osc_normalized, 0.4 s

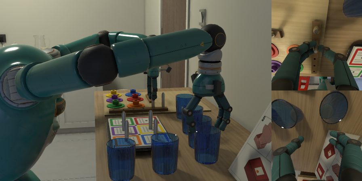R 586 -388 139, -1 3 -100, 97 25 0, 70, tips 0 -44 145, 12 43 146, -12 43 146. L 547 210 78, 1 0 -100, 0 -100 0, 5, tips 0 12 146, 12 -9 147, -12 -11 147. Base. Camera 294 -1209 436, 12 97 -22, 99 -13 -1

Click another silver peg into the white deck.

[0.000, 0.000, 0.000, 0.000, 0.000, 0.000, -0.11, 0.000, 0.000, 0.000, 0.000, 0.000, 0.000, 0.000, 0.000, 0.000, -0.003, -0.008, 0.050, 0.000, 0.000, 0.000, 1.00, 0.000, -0.041, -0.017, 0.000, 0.033, -0.012, 0.000, 0.030, -0.010, 0.000, 0.000, 0.000]
